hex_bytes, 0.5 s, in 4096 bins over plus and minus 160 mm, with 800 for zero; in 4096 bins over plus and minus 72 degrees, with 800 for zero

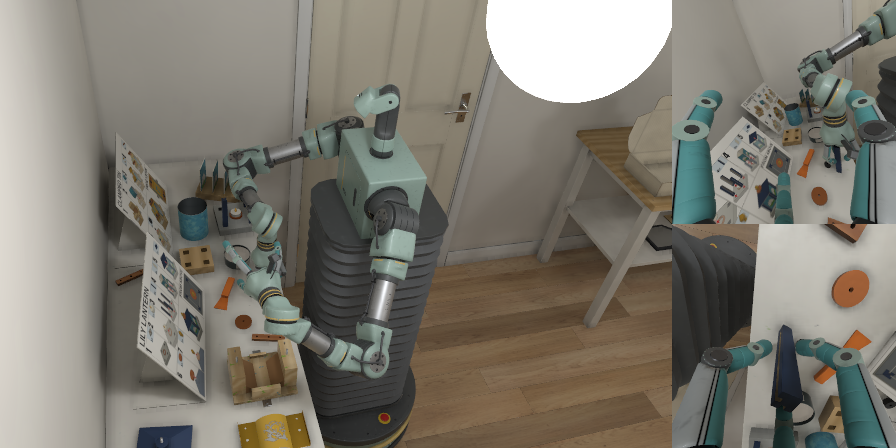R -98 1403 1346, 0 100 0, -100 0 6, 31, tips 0 -24 146, 21 12 146, -20 12 146. L -130 1124 1151, -42 7 90, 88 -22 43, 142, tips 0 82 147, 71 -41 147, -71 -41 147. Base. Camera 1491, 6 65 76, 100 -9 0

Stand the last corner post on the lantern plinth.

806804936800800800DC18008238147F27F681E80C7F7819800800800800800800000800800800800800800800800800800800800
